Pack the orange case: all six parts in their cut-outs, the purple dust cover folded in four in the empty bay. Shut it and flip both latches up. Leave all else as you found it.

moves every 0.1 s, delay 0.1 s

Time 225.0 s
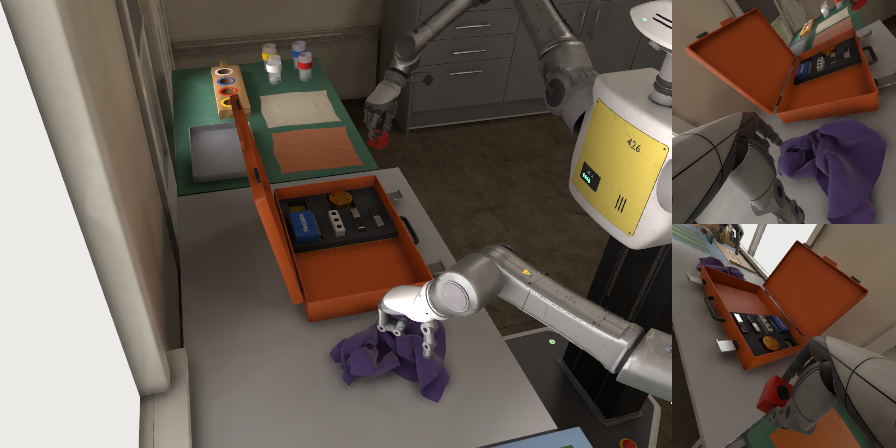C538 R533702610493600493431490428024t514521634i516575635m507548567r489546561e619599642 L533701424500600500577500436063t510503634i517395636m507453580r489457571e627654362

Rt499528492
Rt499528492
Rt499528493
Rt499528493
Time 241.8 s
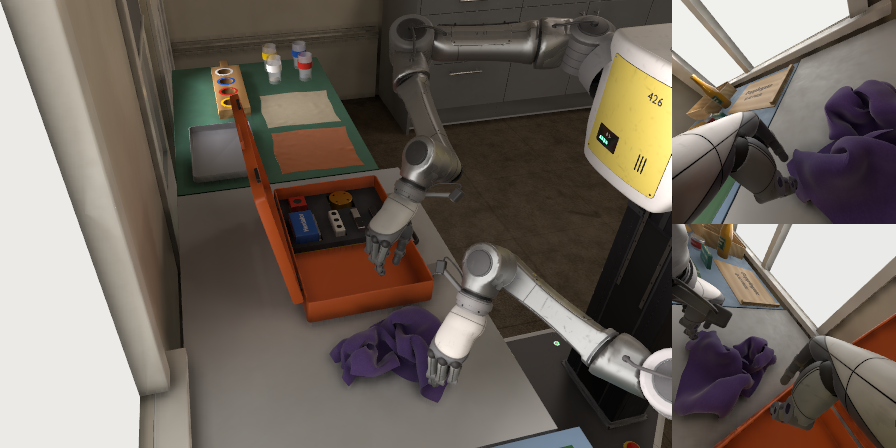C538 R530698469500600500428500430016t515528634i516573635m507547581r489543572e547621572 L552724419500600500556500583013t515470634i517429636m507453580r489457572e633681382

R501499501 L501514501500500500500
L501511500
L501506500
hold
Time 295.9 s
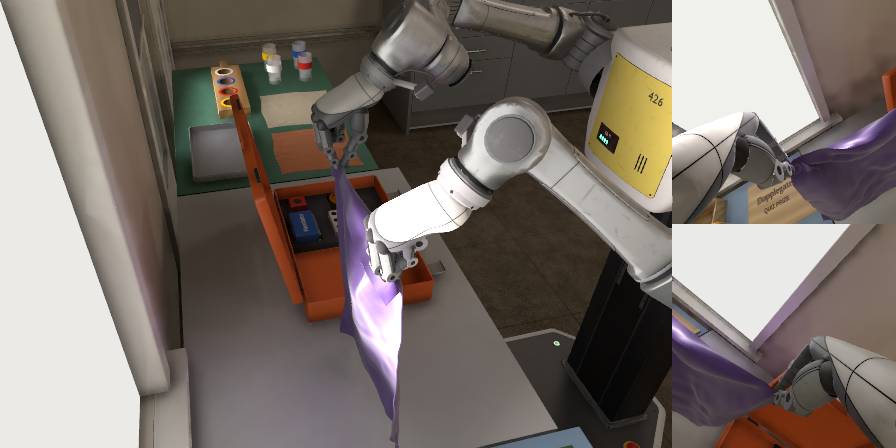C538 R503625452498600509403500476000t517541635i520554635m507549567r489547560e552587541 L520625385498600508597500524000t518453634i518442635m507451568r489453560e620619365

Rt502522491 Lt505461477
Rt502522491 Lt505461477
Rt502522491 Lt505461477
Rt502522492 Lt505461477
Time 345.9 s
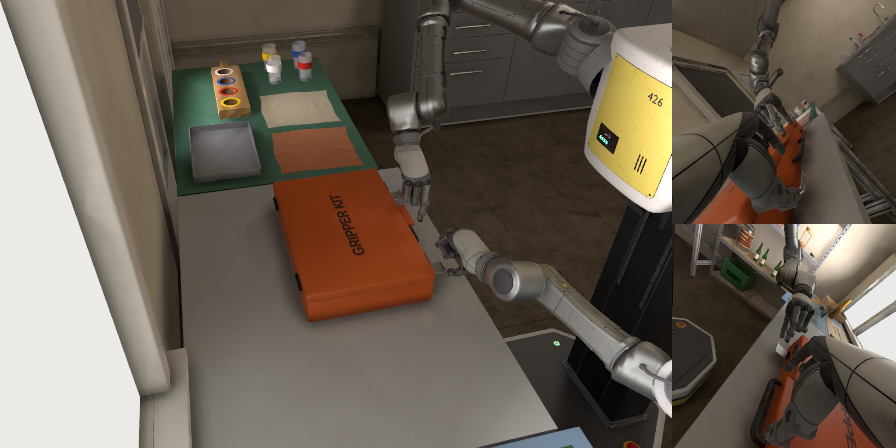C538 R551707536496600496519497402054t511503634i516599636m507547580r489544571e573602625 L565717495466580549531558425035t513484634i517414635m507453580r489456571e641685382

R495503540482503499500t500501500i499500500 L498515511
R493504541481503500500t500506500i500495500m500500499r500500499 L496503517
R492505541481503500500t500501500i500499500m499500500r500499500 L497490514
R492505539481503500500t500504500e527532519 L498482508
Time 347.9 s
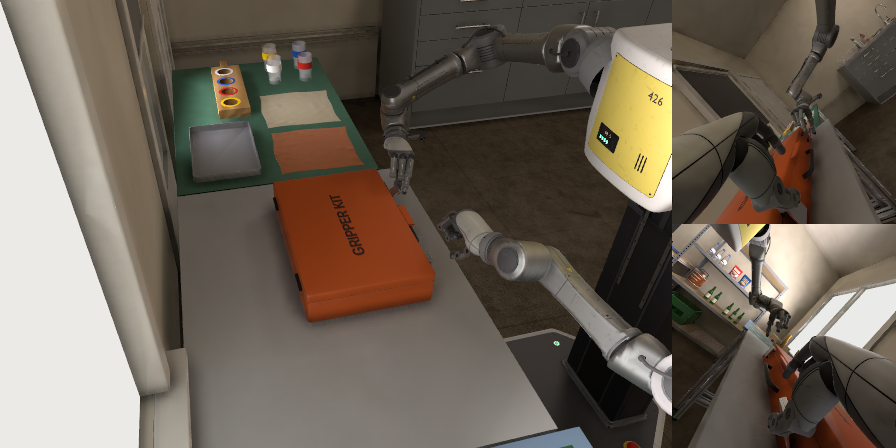C538 R546717565493580441508441420036t513515634i516586636m506547580r489544571e614651647 L567703495465580548531558425035t513485634i517414635m507453580r489456571e640681379

R490488495t500502500e498511495 L514474465
R493493497e498509496 L511480474
R496496498 L508487484
R499498500 L504493492
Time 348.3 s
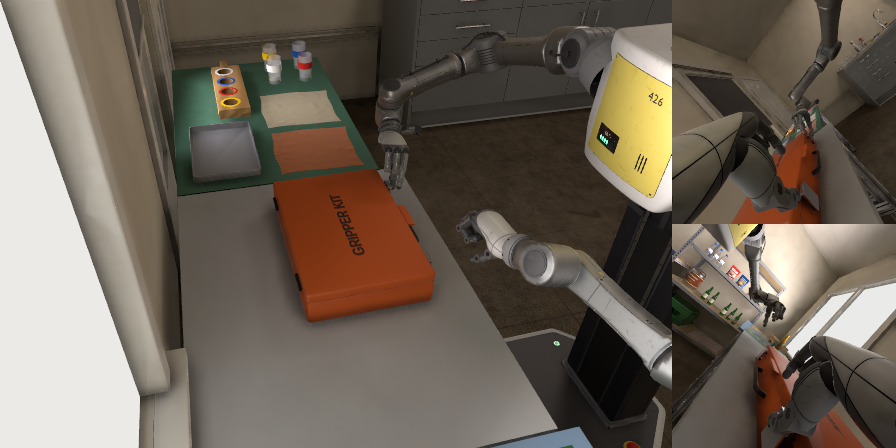C538 R542712563493580440508441420035t513515634i516586636m506547580r489544571e614655646 L573694482465580548531558425035t513485634i517414635m507453580r489456571e646667366

R503498502t500499500
R510494507e510499504
R515489513e517497507
R515484520e520496508
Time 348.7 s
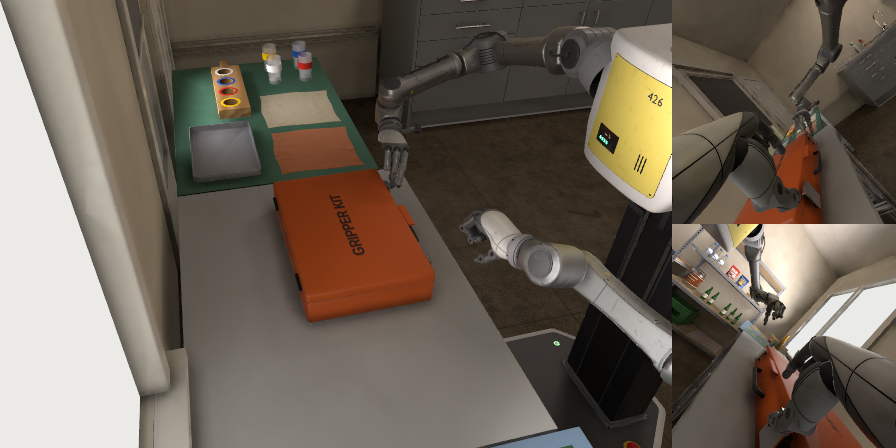C538 R543711564493580440508441420035t513516634i516586636m506547580r489544571e615654647 L574691479466581548531558425035t513485634i517414635m507453580r489456571e647664364

R511481526e519497507
R505477532e517499505
R500473537e512497504
R497472537e508496503
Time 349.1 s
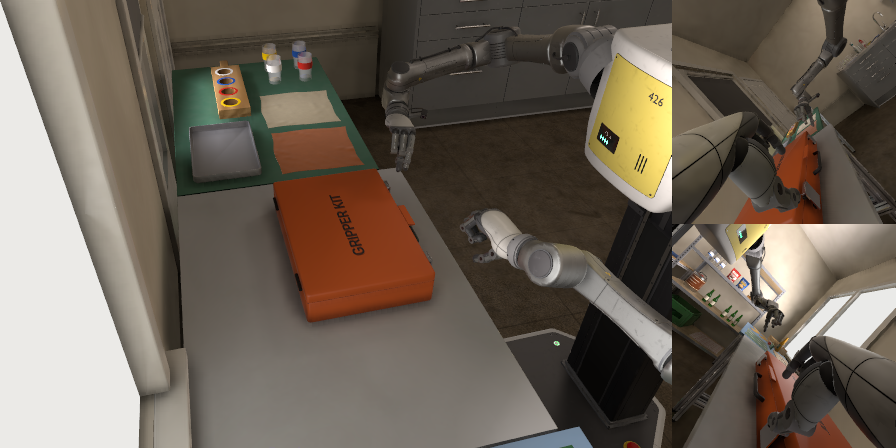C538 R547703575492580441508441420035t513515634i516586636m506547580r489544571e624652650 L574691479466580549531558425035t513485634i517414635m507453580r489456571e647664364

R497474535e505500501
R498481526e502501500
R500488516
R500494507
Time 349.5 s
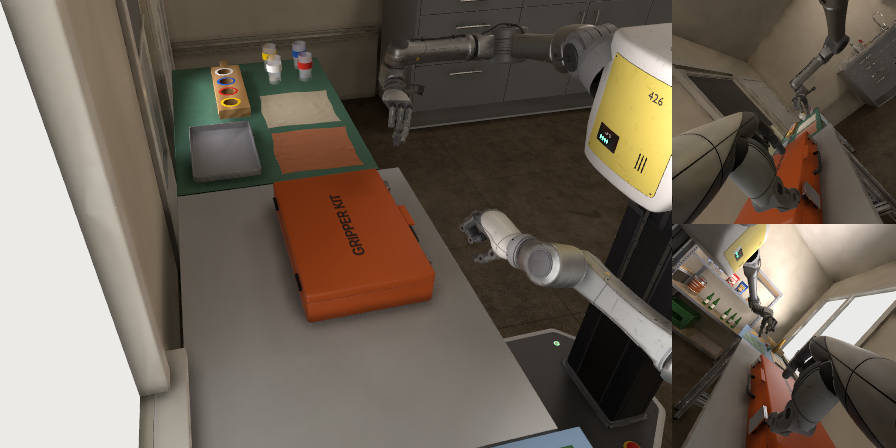C538 R546693590492580440508441420035t513515634i516586636m506547580r489544571e628651651 L574691480466580549531558425035t513485634i517414635m507453580r489456571e647664364

hold
R501499499
hold
hold
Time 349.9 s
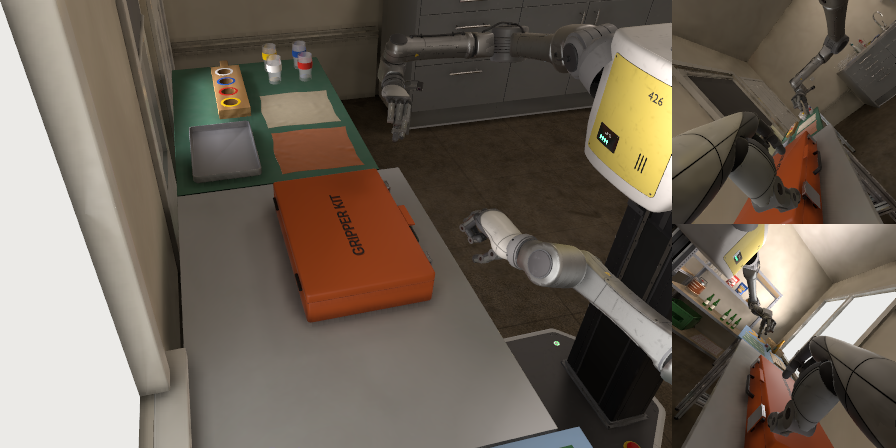C538 R545692592492580440508441420035t513515634i516586636m506547580r489544571e627651651 L574691480466580549531558425035t513485634i517414635m507453580r489456571e647664364

hold
hold
hold
hold
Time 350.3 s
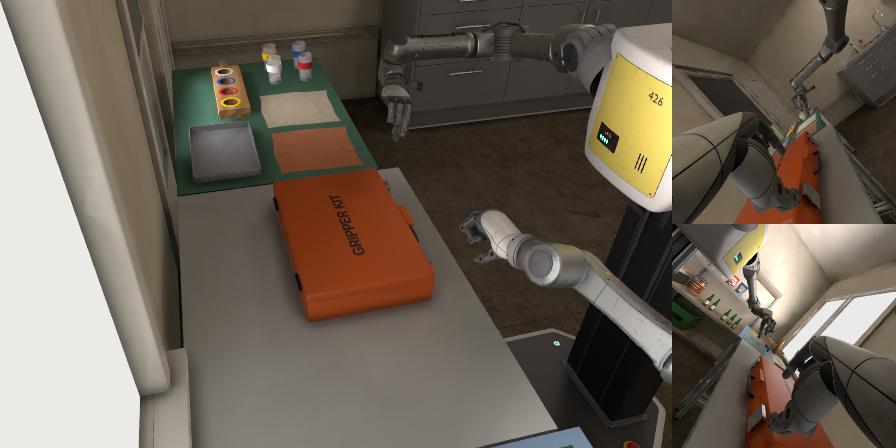C538 R546692592492580440508441420035t513515634i516586636m506547580r489544571e627651651 L574691480466581549531558425035t513485634i517414635m507453580r489456571e647664364

hold
hold
hold
hold
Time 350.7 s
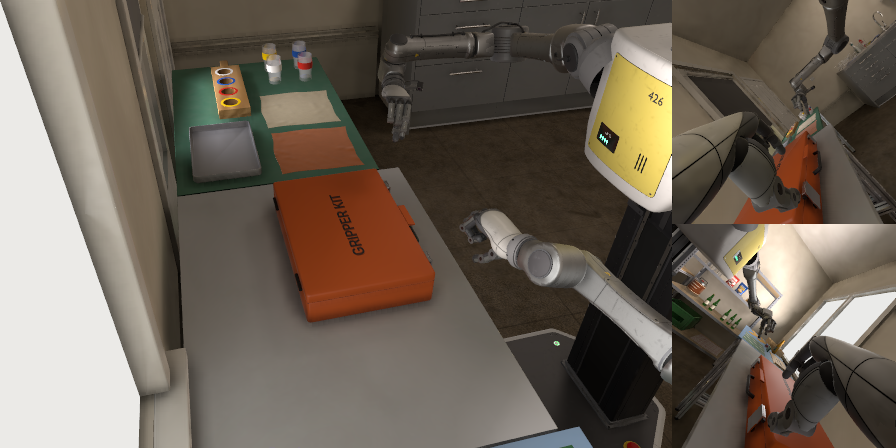C538 R546692592492580440508441420035t513515634i516586636m506547580r489544571e627651651 L574691480466581549531558425035t513485634i517414635m507453580r489456571e647664364

done
